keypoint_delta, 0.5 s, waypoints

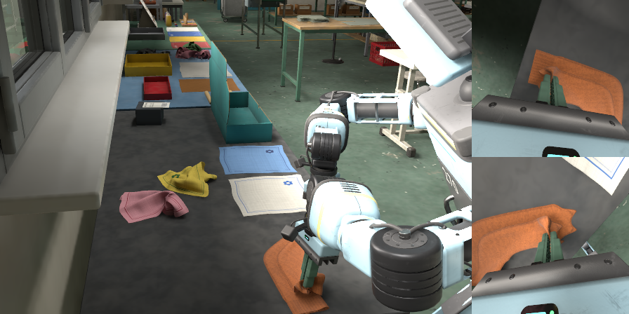R 233 660 1127, -1 100 1, 62 0 78, 4. L 166 657 857, -13 99 -6, -36 1 93, 4. Base. Camera 710, 1 40 92, 100 -2 0

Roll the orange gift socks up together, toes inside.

R494522501498499497503499504 L494522500501499498498500506 B500500500
